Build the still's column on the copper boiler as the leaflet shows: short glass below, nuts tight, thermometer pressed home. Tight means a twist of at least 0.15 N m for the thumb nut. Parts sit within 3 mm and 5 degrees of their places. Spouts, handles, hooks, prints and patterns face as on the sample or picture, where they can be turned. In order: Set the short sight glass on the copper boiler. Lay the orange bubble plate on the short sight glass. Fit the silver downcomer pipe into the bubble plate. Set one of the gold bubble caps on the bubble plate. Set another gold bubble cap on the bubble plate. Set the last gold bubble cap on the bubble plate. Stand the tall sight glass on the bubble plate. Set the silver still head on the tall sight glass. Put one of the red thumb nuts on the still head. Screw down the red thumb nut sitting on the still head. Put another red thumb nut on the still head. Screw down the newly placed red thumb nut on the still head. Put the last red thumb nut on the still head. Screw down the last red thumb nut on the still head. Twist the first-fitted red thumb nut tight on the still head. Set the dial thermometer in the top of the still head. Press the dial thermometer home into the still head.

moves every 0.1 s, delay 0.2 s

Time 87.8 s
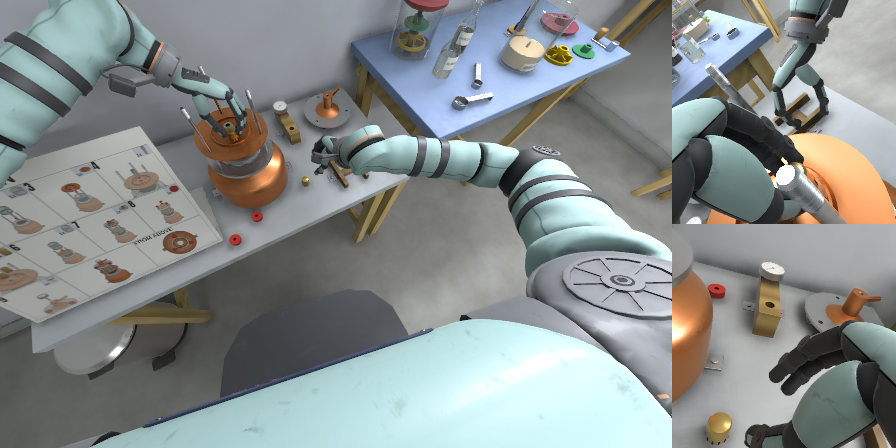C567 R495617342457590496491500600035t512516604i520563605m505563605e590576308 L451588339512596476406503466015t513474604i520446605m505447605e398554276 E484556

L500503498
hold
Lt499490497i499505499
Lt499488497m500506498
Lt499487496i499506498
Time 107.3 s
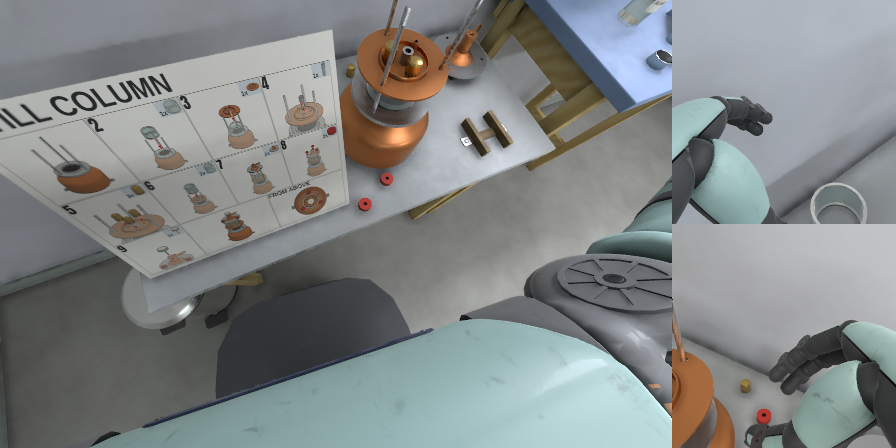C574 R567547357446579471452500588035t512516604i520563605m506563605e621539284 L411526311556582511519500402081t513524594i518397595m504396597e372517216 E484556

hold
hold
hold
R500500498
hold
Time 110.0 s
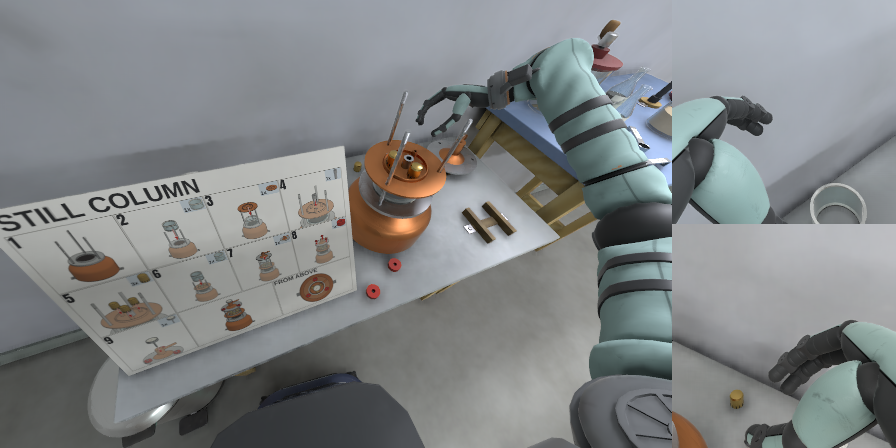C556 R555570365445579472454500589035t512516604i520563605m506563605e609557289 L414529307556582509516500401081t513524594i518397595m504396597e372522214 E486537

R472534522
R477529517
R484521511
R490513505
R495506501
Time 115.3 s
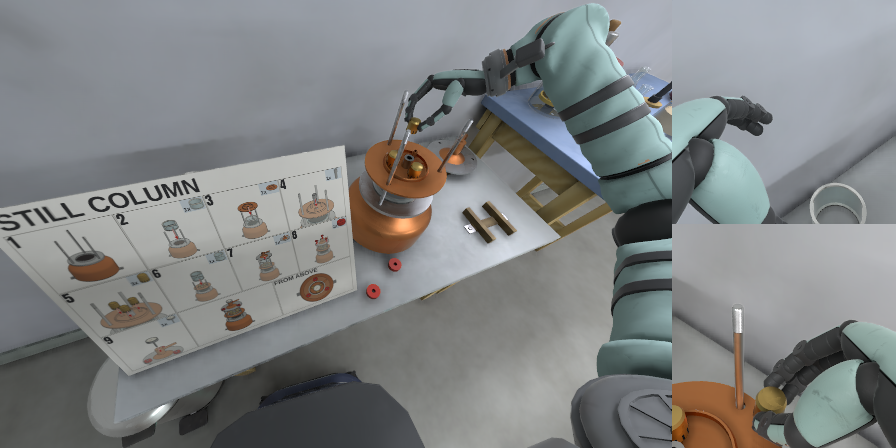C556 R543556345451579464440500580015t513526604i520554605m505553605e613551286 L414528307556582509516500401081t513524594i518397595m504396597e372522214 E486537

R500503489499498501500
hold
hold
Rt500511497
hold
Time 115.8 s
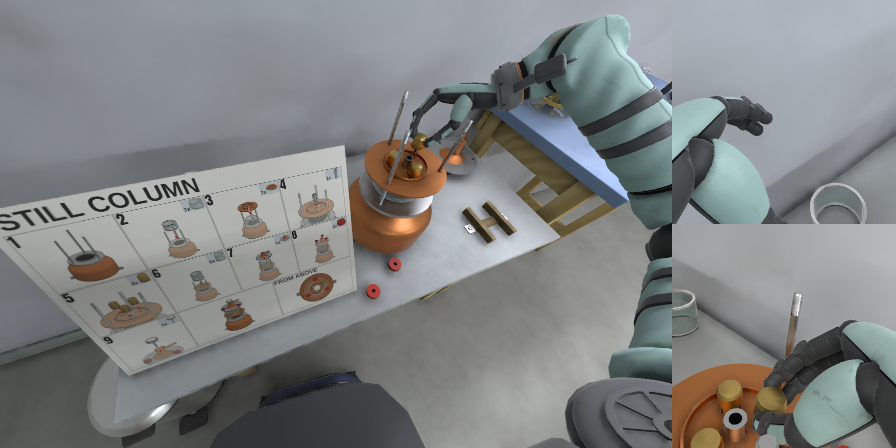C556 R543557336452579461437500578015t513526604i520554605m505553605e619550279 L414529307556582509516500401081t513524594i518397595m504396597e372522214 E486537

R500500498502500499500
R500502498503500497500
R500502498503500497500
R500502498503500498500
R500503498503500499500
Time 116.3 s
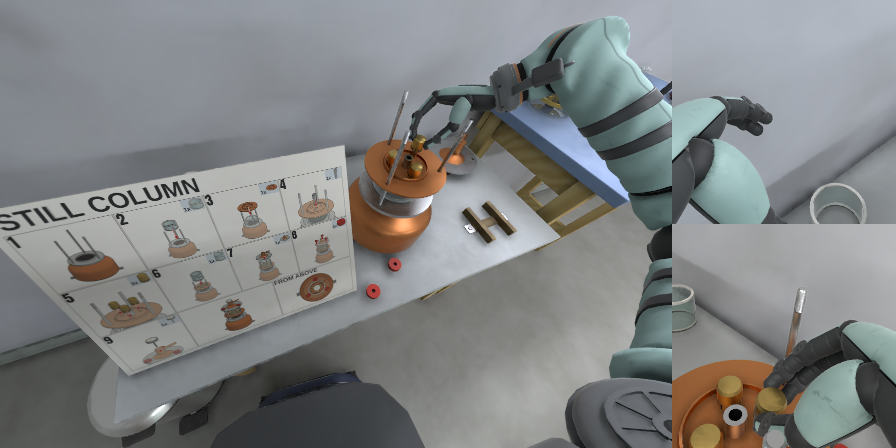C556 R543558336454581463437500578015t512526604i520553605m505553605e619550279 L414528307556582509516500401081t513524594i518397595m504396597e372522214 E486537

R501503499501500499500
R501504499
R500504499
R500504499
R500504499
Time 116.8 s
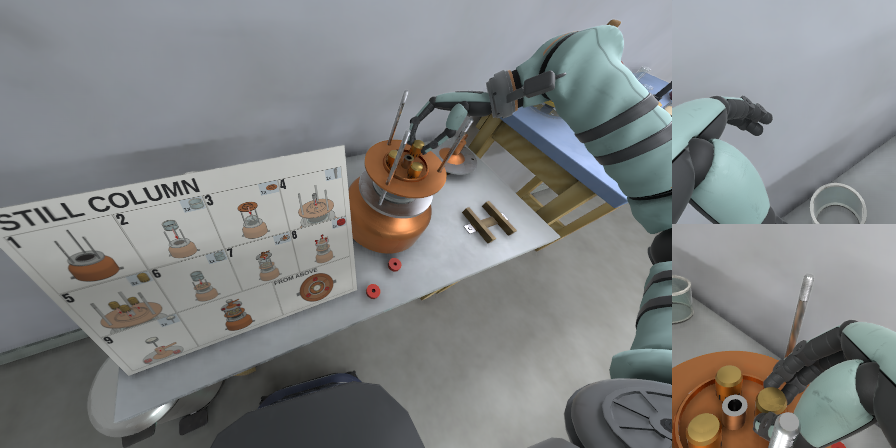C556 R543561336456583465437499578015t512526604i520553605m505553605e620550278 L414529307556582509516500401081t513524594i518397595m504396597e372522214 E486537

R500504498
R500504498
R500503499
hold
hold
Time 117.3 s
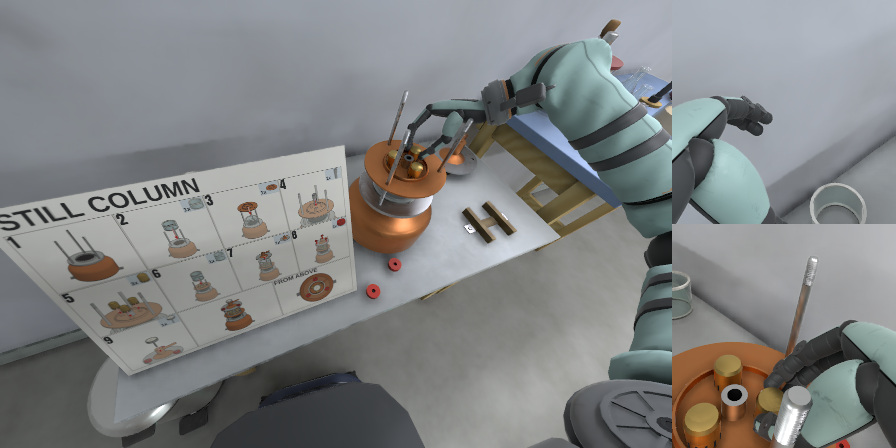C556 R543564336456583465437499578015t511526604i520553605m505553605e620552278 L414529307556582509516500401081t513524594i518397595m504396597e372522214 E486537

Rt501509497i499495498m500497499
Rt500504499i500498499m500499499
Rt500499500i500501500m500501500
Rt500499500i500501500m500501500
Rt500498500i500502500m500502500
Rt500498500i500502500m500502500
Rt500495500i500504500m500505500
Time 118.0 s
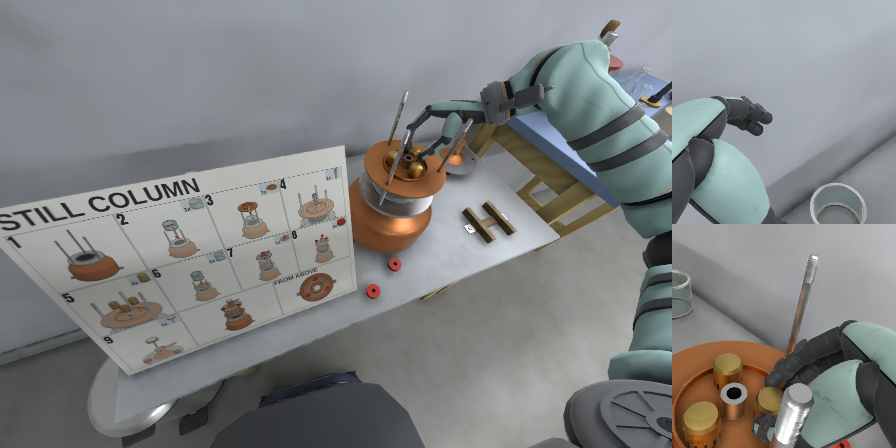C556 R543564336456583465437499578019t512524604i520555605m505554605e620552278 L414529307556582509516500401081t513524594i518397595m504396597e372522214 E486537

Ri500504500m500506500
Rt501497500m500507501
Rt501498500m500506501
Rm500505501
Rm500505501
hold
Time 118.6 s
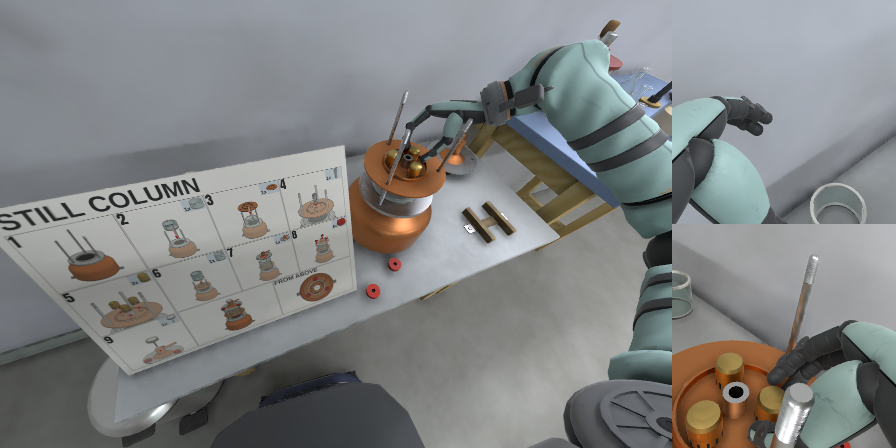C556 R543564336456583465437499578029t512519604i520560605m506560604e620552278 L414529307556582509516500401081t513524594i518397595m504396597e372522214 E486537

hold
R501492499m499503501 L501506502
R501484499m499503502 L502516507
R504478501501504501500m500499500 L503528512
R509477503501509502500t500499500i500501500 L504538516
R516480504501516503500m500498499 L505545520
R522483506501522504500 L506551523
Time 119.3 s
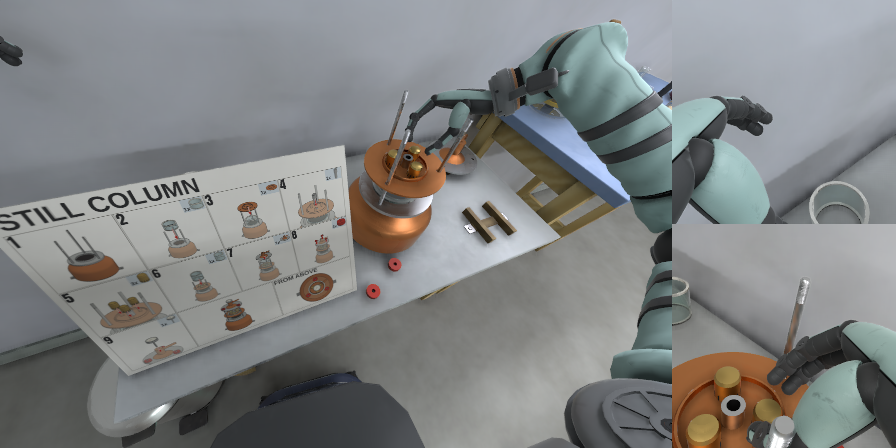C556 R544558336455583467439498579031t512518604i520560605m505564606e620549278 L415536310556582509516500401081t513524594i518397595m504396597e372524216 E486537

R525486504502523504500m500499500 L507554523
R525489502502523504500e514480470 L507553523
R524493499501523504500e511492474 L507548520
R523496497501523504500e510508478 L506542517
R524497495502524504500 L505530511
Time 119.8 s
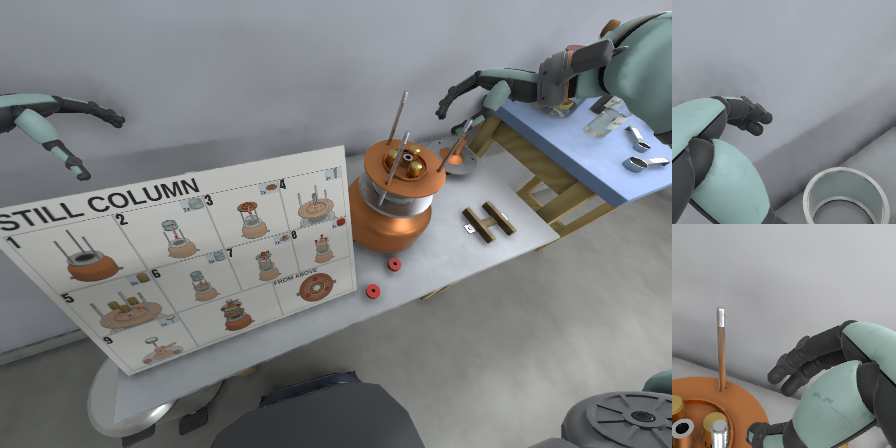C556 R555550340440580489474493596031t512518604i520561605m505562605e628538264 L418565323557582509515500401081t513524594i518397595m504396597e372536226 E486537

R524498494502524504500 L504519506
R523499493501524504500 L503508502
R523500493501524504500 L501501500
R524500494502523503500
R524500495502521503500
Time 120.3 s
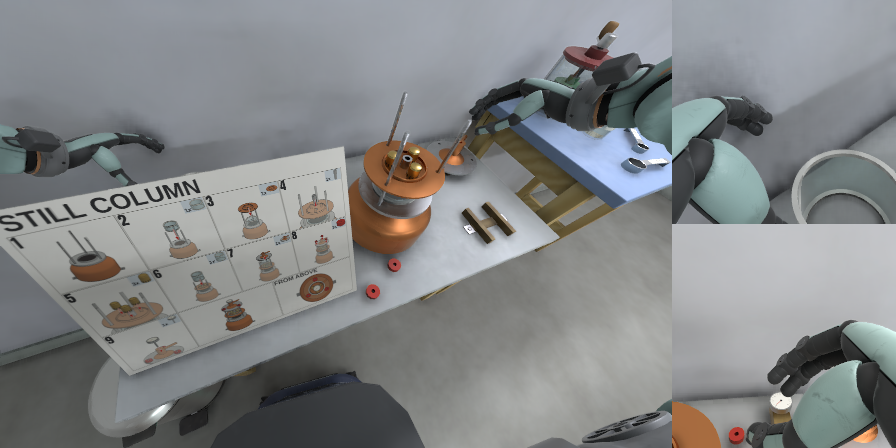C556 R568550340436574520520490598031t512518604i520561605m505561605e633546252 L421580329556582509516500401081t513524594i518397595m504396597e373544232 E486537

R519500497501517503500
R513500499500512502500
R507500499
hold
hold
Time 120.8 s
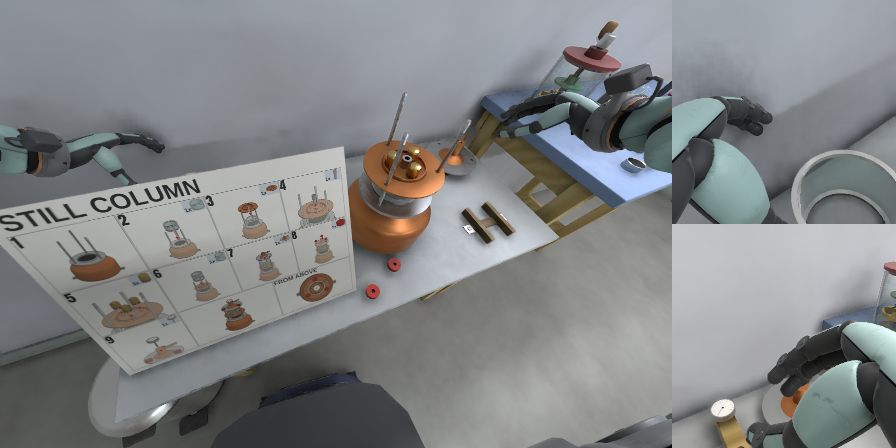C556 R579550339443570544553490584031t512518604i520561605m505561605e635551246 L421580329556582509516500401081t513524594i518397595m504396597e373544233 E486537

hold
hold
hold
R499498499 L499499499
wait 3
L504504499
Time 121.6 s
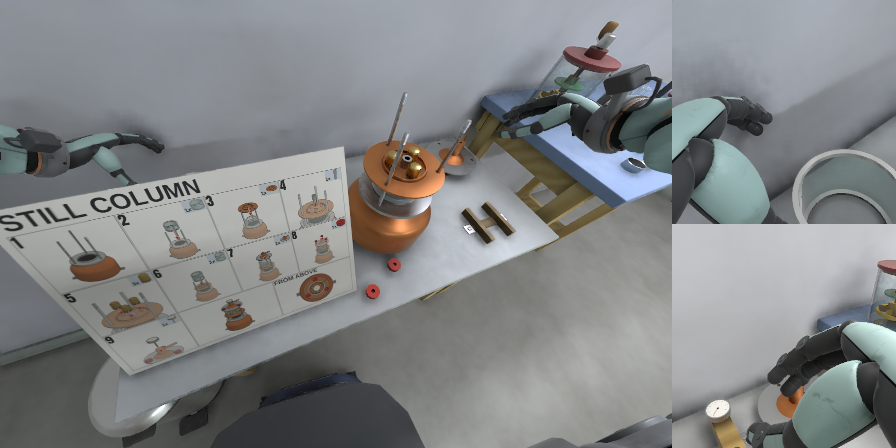C556 R580550339444570544553490584031t512518604i520561605m505561605e635552246 L420581329556582509516500401081t513524594i518397595m504396597e373544232 E486537

L509511500
L513518501
L516522501500500499500
L516521501e504510510
L514518501
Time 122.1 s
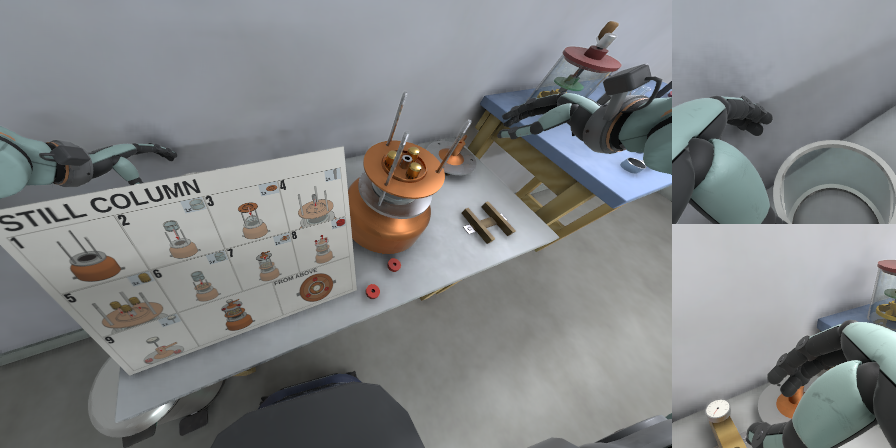C556 R580550339444570544553490584031t512518604i520561605m505561605e635552246 L425587330556582509516500401081t513524594i518397595m504396597e374547234 E486537

L510513501
L507508500
L504504499
hold
hold
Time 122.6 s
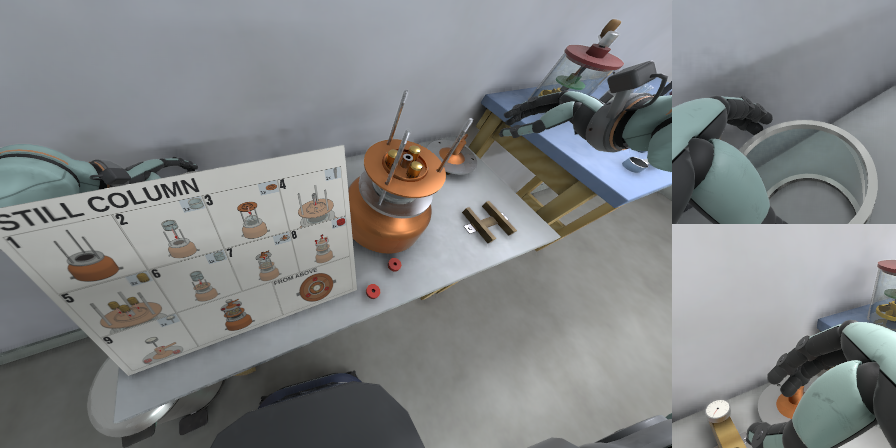C556 R580550339444570544553490584031t512518604i520561605m505561605e635551245 L431595331557582509516500401081t513524594i518397595m504396597e375551237 E486537

Lt500501500i500503502m500503502
Lt500496504i500509506m500508506
Lt500491506i500512508m500512508
Lt500490506i500512507m500512506
Lt500492504i500504502m500506503
Lt500503498i499502500m500506501
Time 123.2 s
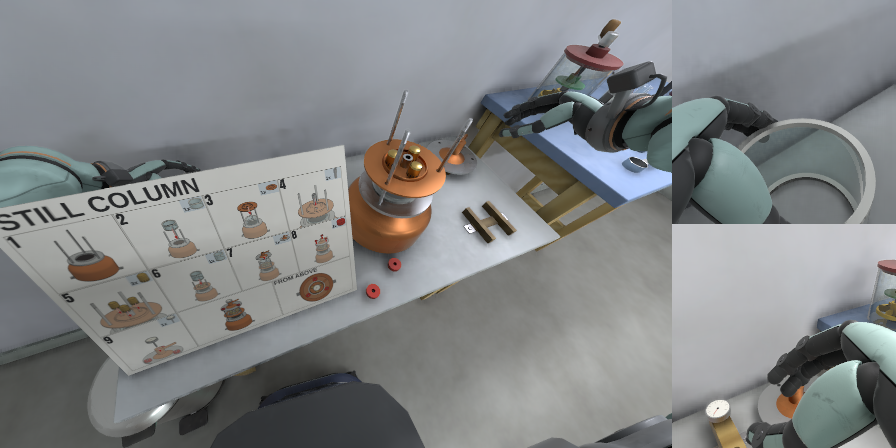C556 R580550339444570544553490584031t512518604i520561605m505561605e635551246 L431595331557582509516500401081t513520599i518404601m504405603e376551238 E486537

Lt500501498i499508503m500501500
Lt501496501i498510504m500501500
Li499506502
hold
Lm500501500
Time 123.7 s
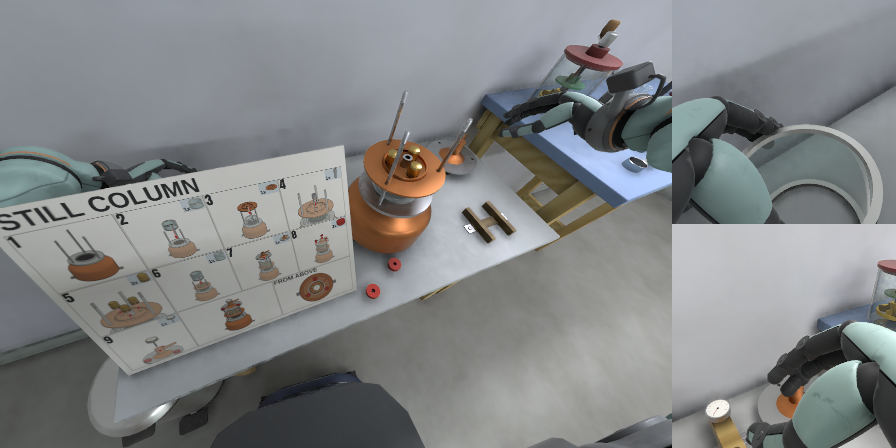C556 R580550339444570544553490584031t512518604i520561605m505561605e635551246 L431595331557582510516501401081t513520598i519409604m504410605e375551238 E486537

Lt500496501i498506502
Lt500495501m500502500
Ri500501500 Lt500494502i497507502
Rt500497501i499505501m500496498 Lt500493503i497508503
Rt500488502i497514502m499486489
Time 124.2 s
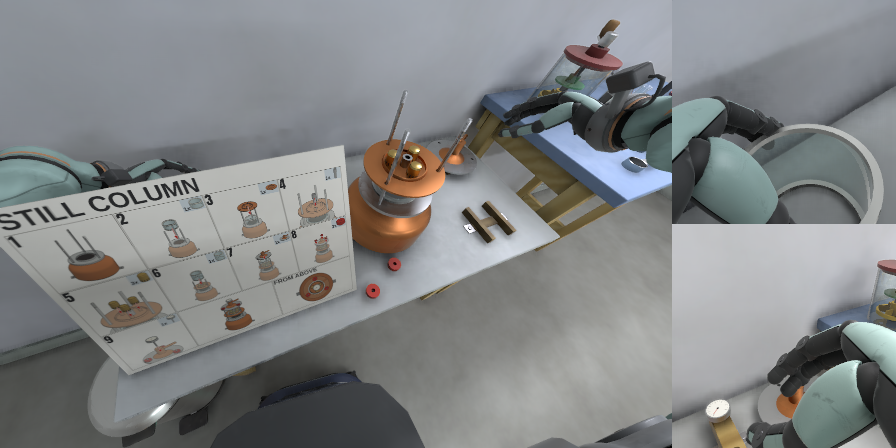C556 R580550339444570544553490584031t512518604i520561605m505561605e635551246 L431595331557582510516501401081t513517599i520409603m504412605e375551238 E486537

Rt501482501i497522500m499476473 Lt500492503i498509503m500502501
Rt501478499i496519499m500481465
Rt500483498i495512498m501490470 Lt500492502i498512504m500505501
Rt500489498i496507498 Lt500491502i498513504
Lt500490502i498514504m500506500
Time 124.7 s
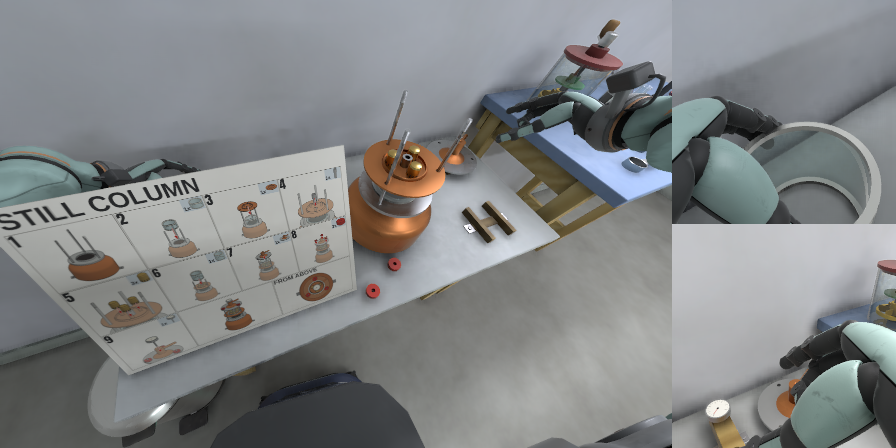C556 R580550339444570544553490584051t513497605i516584606m504537573e635551246 L431595331557582510516501401081t514515601i519407603m504410605e375551238 E486537

Rm500500498 Lt499489503i498515504m500506501
L499498499
L499491499i498515504m500508501
L497480498
L492465496500499500500
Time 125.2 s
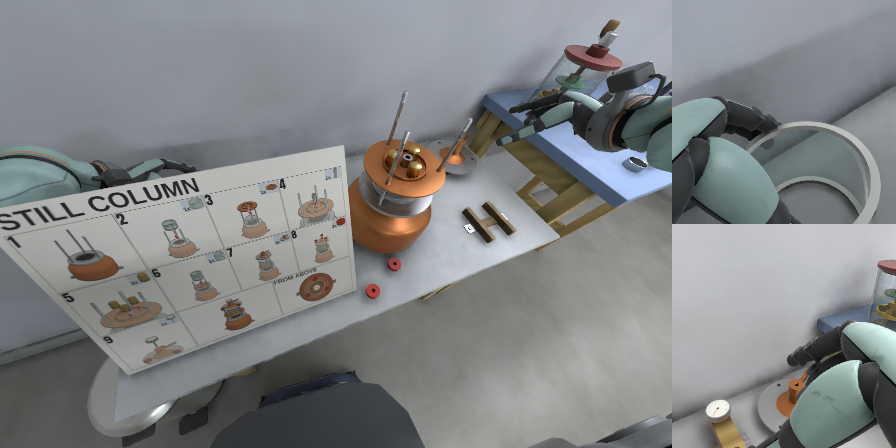C556 R580550339444570544553490584060t513490603i513589604m505537563e635551246 L431594331557582509516500401081t513515601i519408603m503411605e375551238 E486537

R500498498 L488452493500498500500
L492442492500497500500
L502437493500496500500
L517437496500495500500
L530440499500494500500
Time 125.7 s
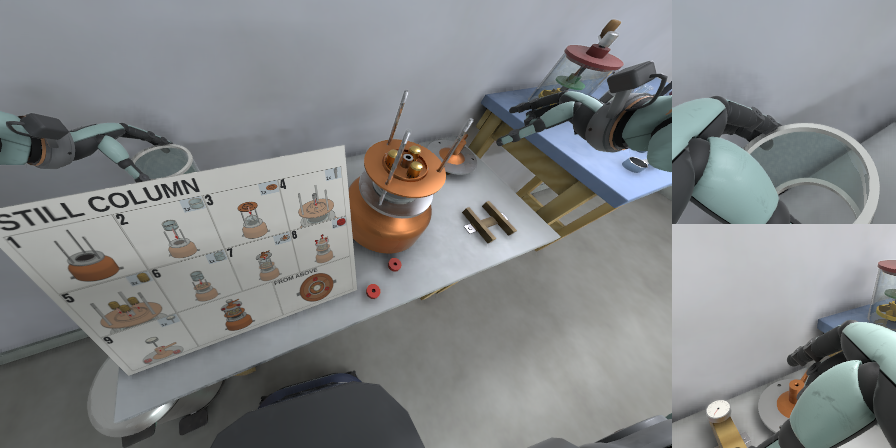C556 R580550339444570544553490584060t513490603i513589604m505537563e635551246 L427572328556582511520500402081t513514601i518408603m503411605e374541234 E486537

L538444500500494500500
L542448501500494500500
L543449501500494500500t498490502m502508501
L543449501501494500500
L538451500501495499500
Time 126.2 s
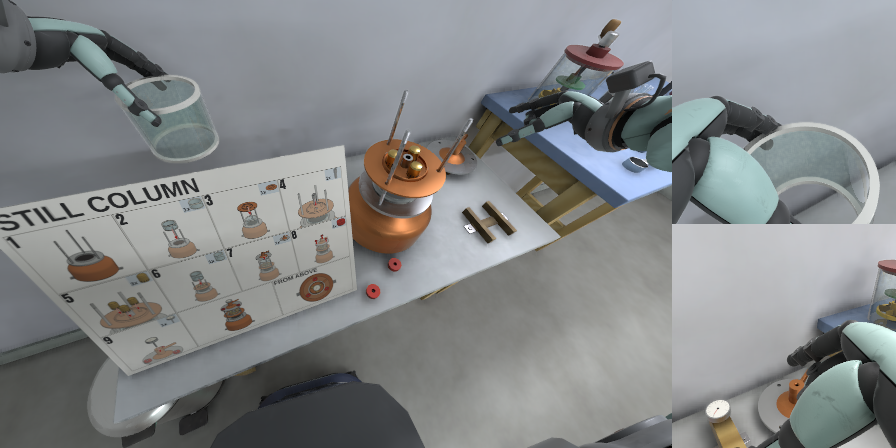C556 R580550339444570544553490584060t513490603i513589604m505537563e635551246 L446541329554582517531499405081t513514601i518408603m503411605e380528243 E486537

L532457499500496499500
L523468498500497500500
R499498498 L514479498501498500500
L506489498
L501495498
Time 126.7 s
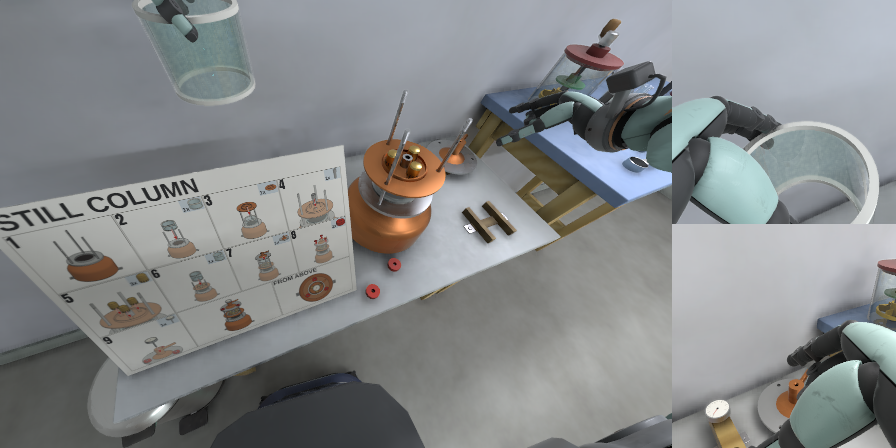C556 R580550339444570544553490584060t513490603i513589604m505537563e634551245 L463520329553582522539500408081t512514601i519408603m504410605e393513255 E486537

hold
hold
hold
B499493503
Lt500491502m501509501 B498481507
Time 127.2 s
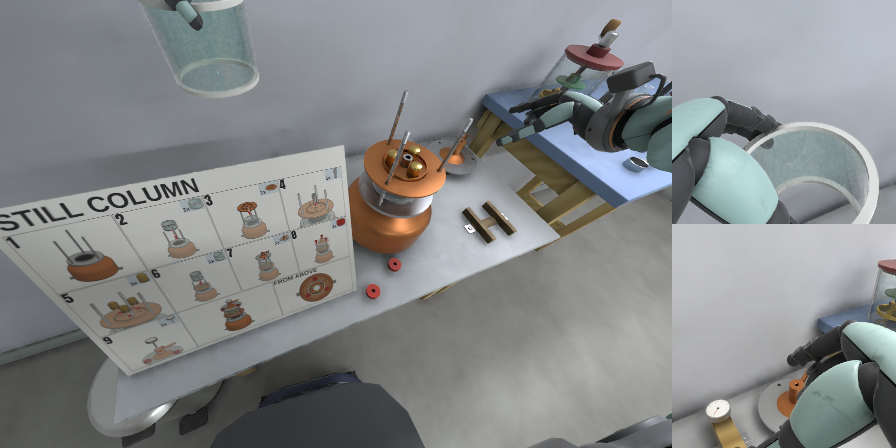C556 R580550339444570544553490584060t513490603i513589604m505537563e635551245 L465518329553582522539500408081t512514601i519408603m504410605e395512256 E486537

B497468511
B496457514
B495448518
B495442520
B495440521
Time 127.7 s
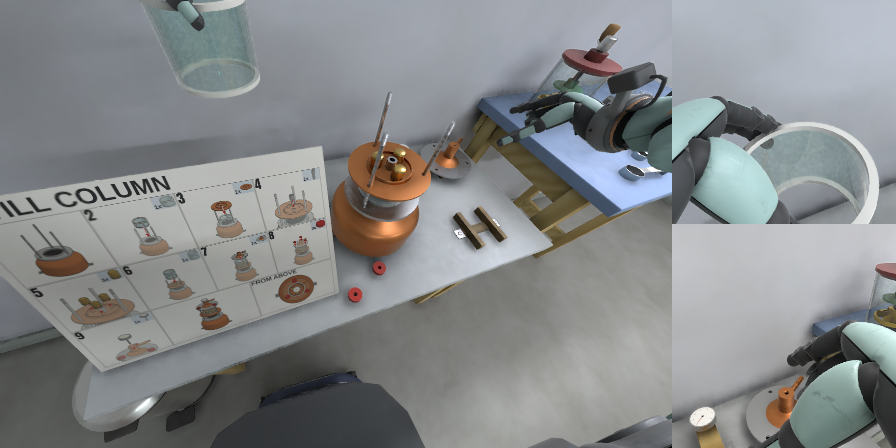C556 R580550339444570544553490584060t513490603i513589604m505537563e633552244 L465518329553582522539500408081t512514601i519408603m504410605e393512257 E486537

B495441521
B495445519
B495451517
B496460514
Lt501492502i498514504m501510502 B498472509
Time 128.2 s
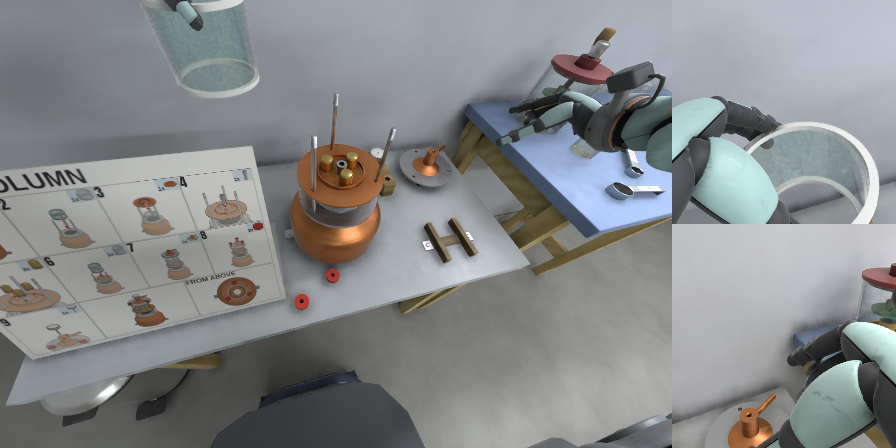C556 R579550339443570544553491584060t513490603i513589604m505537563e631551244 L464518329553582522539500408081t512514601i519408603m504410605e392512256 E486537

B499485505
hold
hold
hold
hold
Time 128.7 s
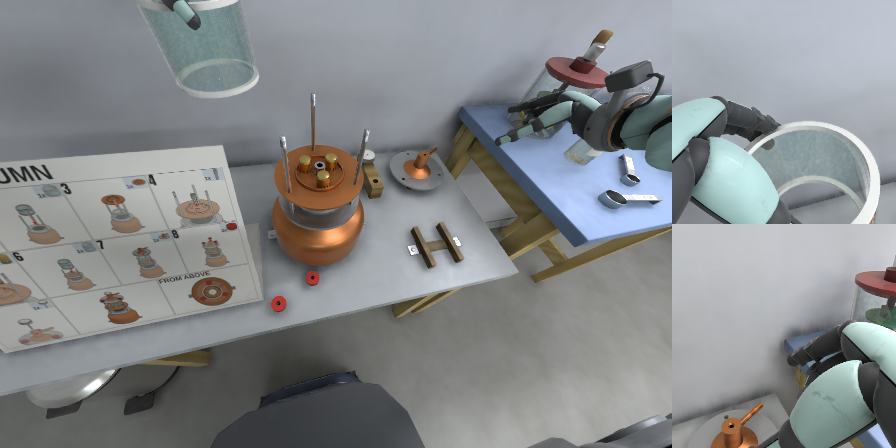C556 R579550339444570544553490584060t513490603i513589604m505537563e634551246 L464519329553582522539500408081t514514601i518408603m504411605e394512255 E486537

Lt498492502m501509501
hold
hold
hold
hold
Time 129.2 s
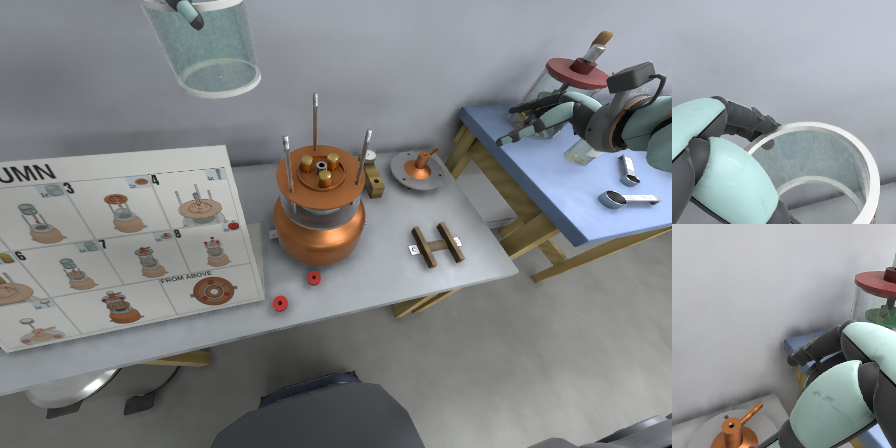C556 R580550339443570544553490584060t513490603i513589604m505537563e634551245 L464518329553582522539500408081t513515601i518408603m503411605e395512256 E486537

hold
R500499499 L500499499
R500500499e500494500 Le500499500
Re500489497 L499499499e500495498
Re501484496 Le499492496
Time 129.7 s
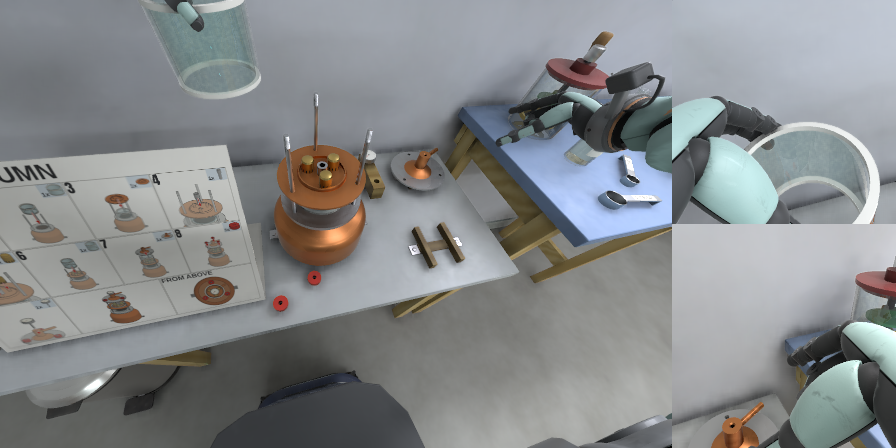C556 R580550339443570544553490584060t513490603i513589604m505537563e635551245 L465519329553582522539500408081t512515601i518408603m503411605e395512256 E486537

Re501483496 Le499491496
R499500498e500485498 L498500498e500492496
Re500482497 Le500489495
R500498498e500485498 L499499499e501492497
Re500489499 L499497498e501494498
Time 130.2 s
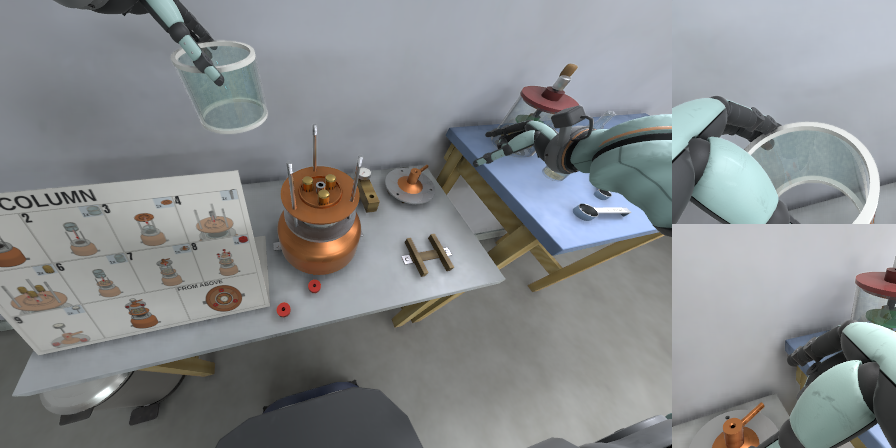C553 R578562346443570544553490584060t513490603i513589604m505537563e634556250 L463530335553582523539500408081t512515601i518408603m503411605e393518259 E486537

Le501499500
hold
hold
hold
hold
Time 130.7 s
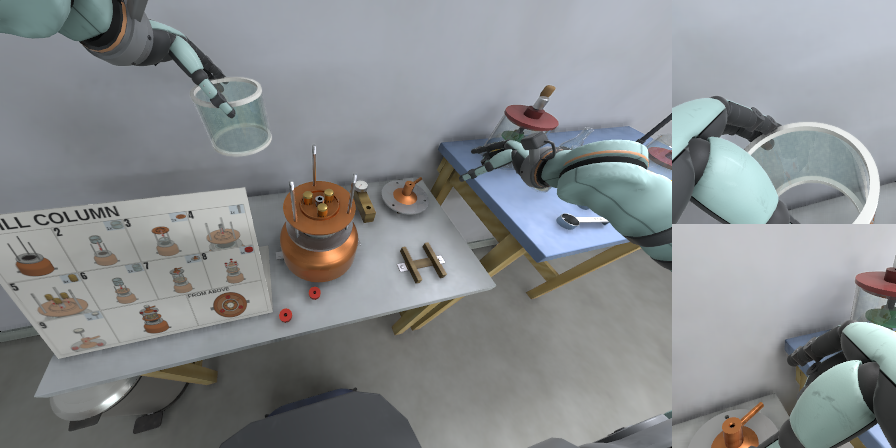C552 R577569349443570543553490584060t513490603i513589604m505537563e633558252 L461537339553582523539500408081t512515601i518408603m503411605e392522261 E486537

Rt500502501 L500497497
Rt500504501i500498500 L506496496500499500500
Rt500508502i500495501m500500499 L514495495500498500500
Rt500502500i500499500 L526494493501497501500
Rt500504500i500496501 L535493491501495501500
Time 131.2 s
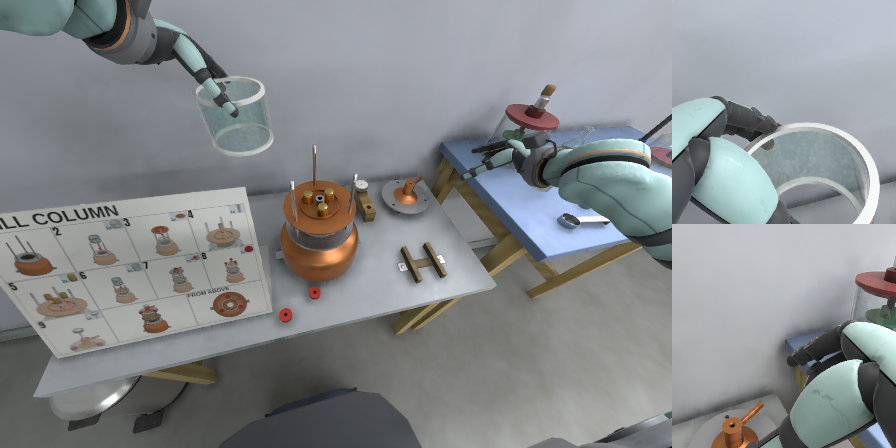C552 R577568349443570543553490584057t513492604i513587604m505537563e633558252 L464536338552582523540500409081t512515601i518408603m503411605e393522261 E486537

Rt500503500i500494501 L544493489500493501500
Rt500506500i500492500m500500501 L549495488500493502500
L545499488500494501500
Ri500495500 L536504490500496501500
Rt500503499i500498500 L524506493501497500500
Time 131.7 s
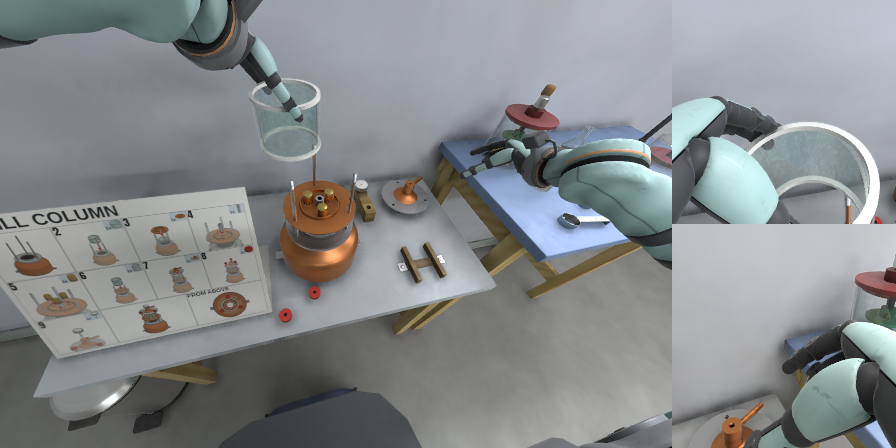C552 R577568349443570543553490584045t513500606i513578605m505537562e633558252 L486535334547583529550502413081t512515601i518408603m503411605e407513269 E486537

Rt500502500i500492500m500500499 L513506495
Ri500498500 L505503496500500500500
Rt500501500i500497500
Rt500507500i500494500m500500499 Lt499493501i499513504m501510501
Rt500502500i500501500m500500501
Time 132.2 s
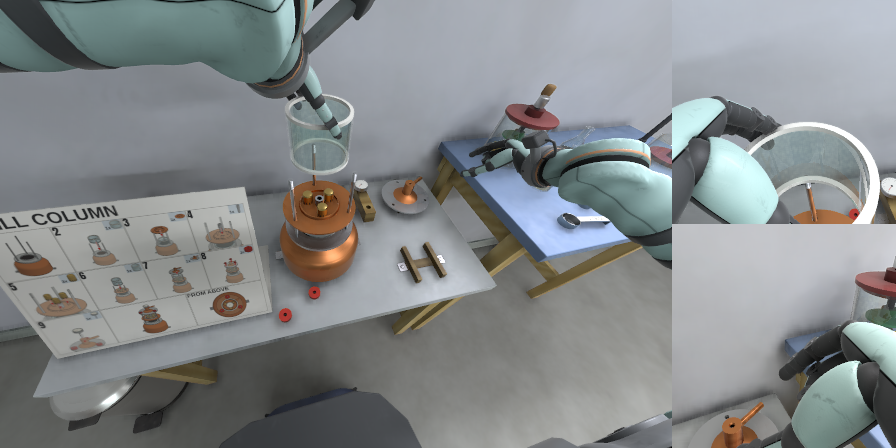C552 R576568349443570543553490584039t513503605i513572605m505537562e633558252 L496539332546583531553502415081t512515601i518408603m503411605e418510273 E486537

Rm500500501
hold
L499501499500499500500
L499509498501497500500
L499517498501497500500
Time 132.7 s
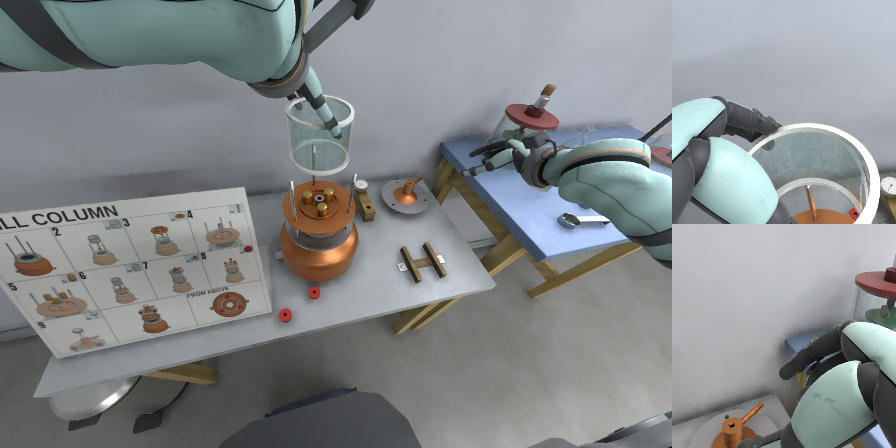C552 R577568349443570543553490584037t513505605i513573605m505537563e633558252 L496539332546583531553502416081t512515600i518408603m503411605e418510273 E486537

L499523498501497500500
L499530498
L499536498500499500500
L499536498
L499530498
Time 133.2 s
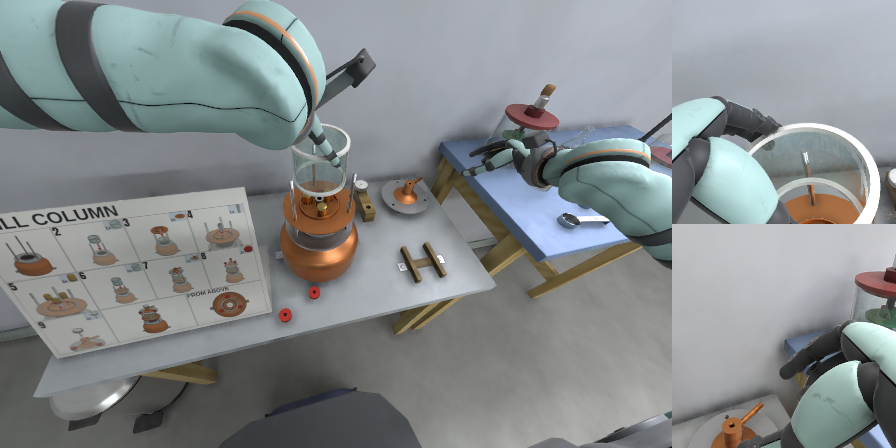C552 R577568349443570543553490584037t513505605i513573605m505537563e633558252 L496553332544583534557503418081t512515600i518408603m503411605e419514275 E486537

L499521498
L499512498
L499508498
L499506498
L499504498
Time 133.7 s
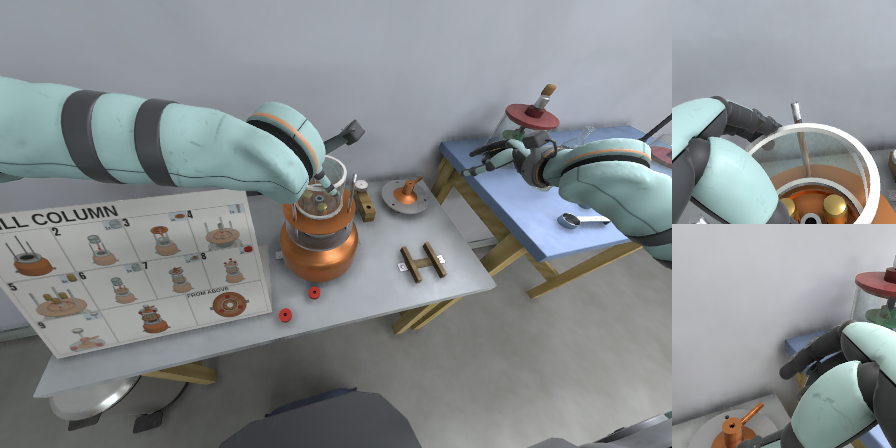C552 R577568349443570543553490584037t513505605i513573605m505537563e633558252 L496566332544583534558503418081t512515600i518408603m503411605e419522278 E486537

hold
hold
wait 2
L500498499t499493503i499510503m501507501
Lt498498501i500504501m500503500
Lt500499500i500499500m500499500
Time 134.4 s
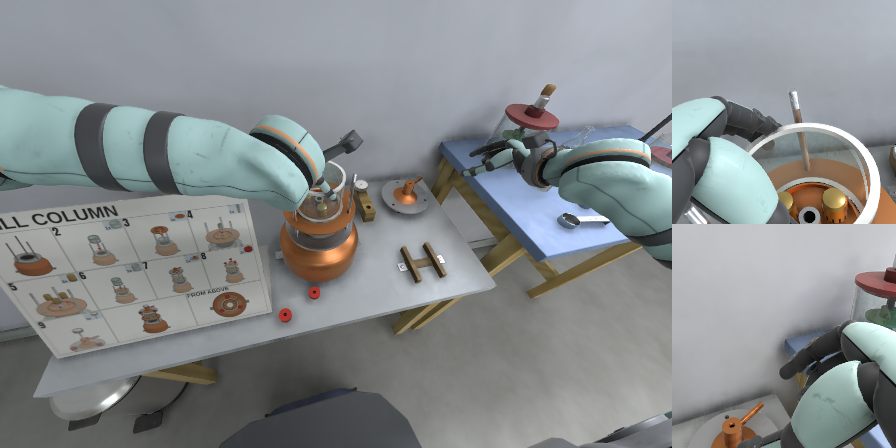C552 R577568349443570543553490584037t513505605i513573605m505537563e633558252 L496569332544583534558503418081t512515600i518408603m503411605e419524279 E486537

Lt500500499i500498499m500498499
R499498499 Lt499501499i500498499m500498499
Lt501502499i500498499m500498499
Lt501504498i500494496m500494497
Lt501505497m500492495
Lt497503498
